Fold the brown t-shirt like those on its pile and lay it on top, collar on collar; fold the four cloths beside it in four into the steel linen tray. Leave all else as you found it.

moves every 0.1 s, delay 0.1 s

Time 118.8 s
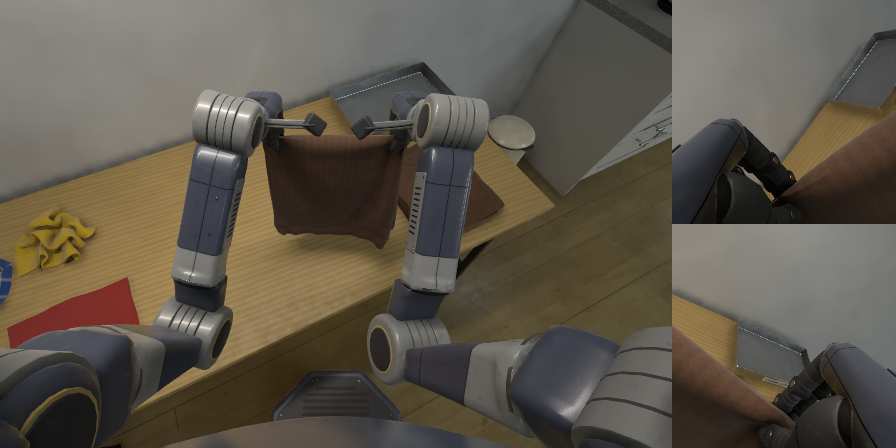C560 R524616363500598521494479598004t520529624i521550625m504547625r487547622l473549610e520621269 L467616364500598520498520402004t512470624i521452625m505451626r487451623l472451609e443624276 E500560

B525431531
B525430532
B525430532
B525431531
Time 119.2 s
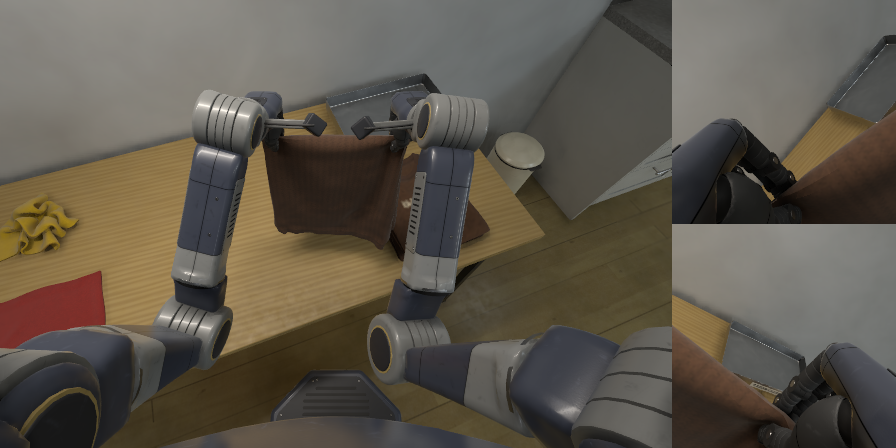C560 R524616363500598521494479598004t521529624i521550625m504546625r487547622l473549610e520621269 L467616364500598520498520402004t511470624i521453625m505451626r487451623l472451609e442624276 E500560

B524431531
B524432531
B523433530
B523434529
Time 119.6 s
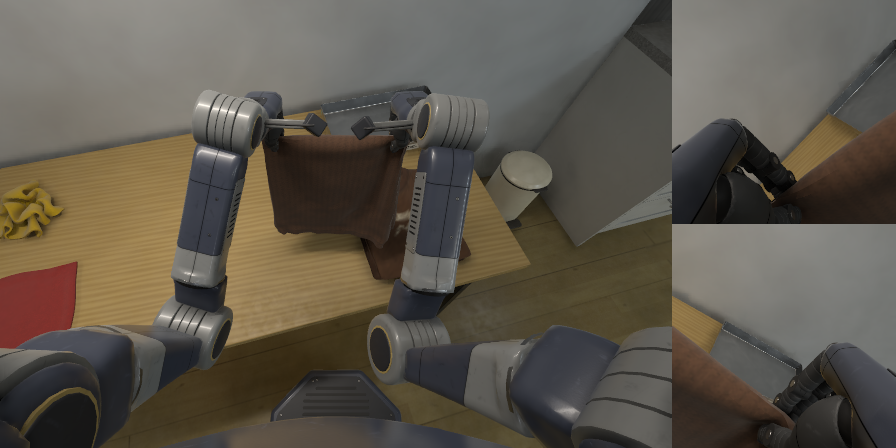C560 R524616363500598521494479598003t521529624i521550625m504546625r487547622l473549610e519621269 L467616364500598520498520402004t511470624i521453625m505451626r487451623l472451609e442624276 E500560

B522436529
B522439528
B521441526
B520443525
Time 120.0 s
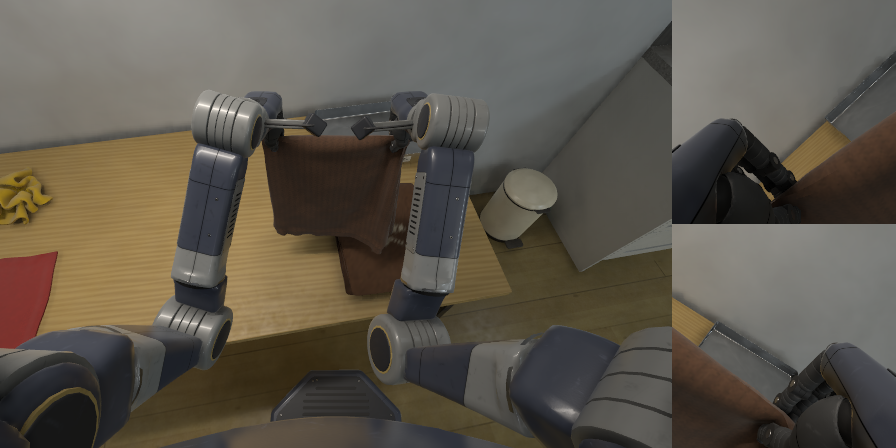C560 R524616363500598521494479598003t521530624i521550625m504546625r487547622l473549610e519621269 L467616364500598520498520402004t511470624i521453625m505451626r487451623l472451609e442624276 E500560

Rt499539482 B518447524
B517450523
B516453521
B515457519
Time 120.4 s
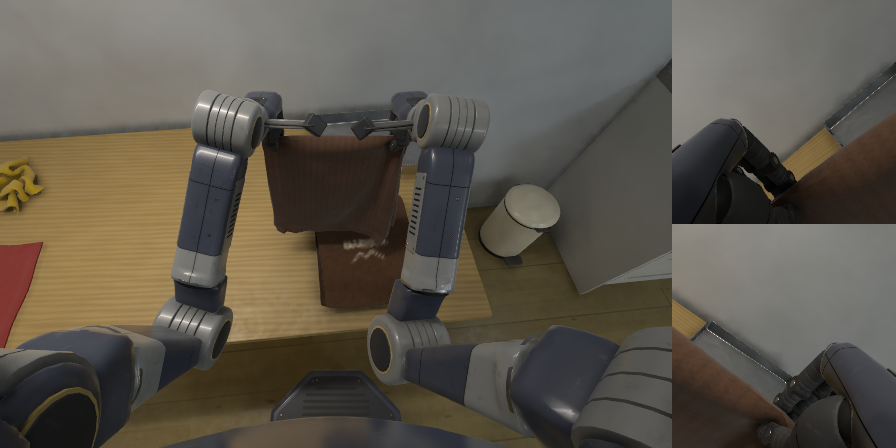C560 R524616363500598521494479598003t522530624i521550626m504546625r487547622l473549610e519621269 L467616364500598520498520402004t511470624i521453625m505451626r487451623l472451609e442624275 E500560

B513461517
B512465516
B511470514
B509474512
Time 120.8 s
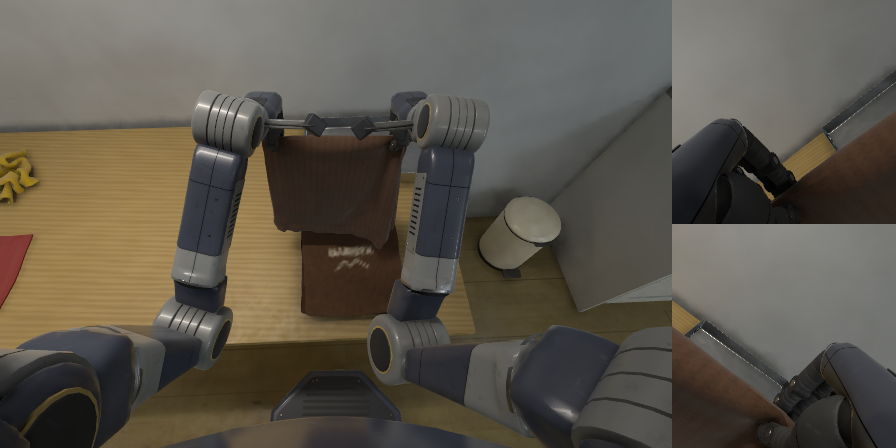C560 R524616363500598521494479598003t522530624i521550626m504546625r487547622l473549610e519621269 L466616364499598520498520402004t511470624i521453625m505451626r487451623l472451609e441624275 E500560

B507478509
B505483507
Lt509460482 B504488505
B502493504
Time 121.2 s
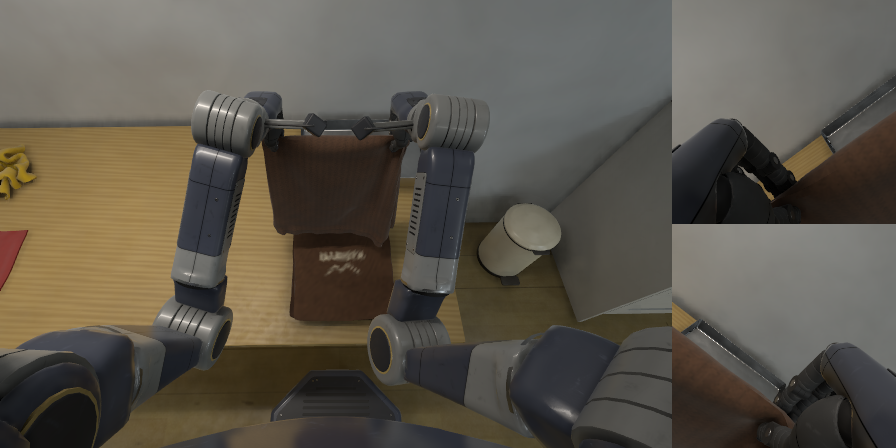C560 R524616363500598521494479598003t522530624i521550626m504546625r487547622l473549610e519621269 L466616363499598520498520402003t511470624i521453625m505451626r487451623l472451609e441624275 E500560

hold
hold
hold
hold
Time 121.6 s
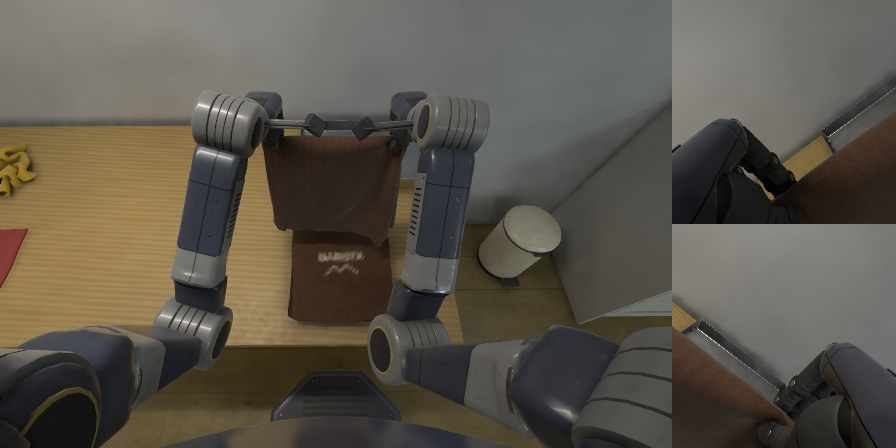C560 R524616363500598521494479598003t522530624i521550626m504546625r487547622l473549610e520621269 L467616364500598520498520402003t511470624i521453625m505451626r487451623l472451609e443624275 E500560

hold
hold
hold
hold
